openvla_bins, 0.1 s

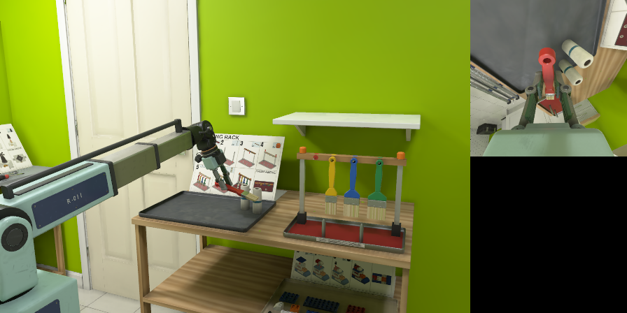R -35 107 1566, 40 88 27, 61 -47 63, 20. Base. Camera 1337, -2 -98 -19

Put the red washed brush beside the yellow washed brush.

138 126 120 142 136 130 21 128 128 128
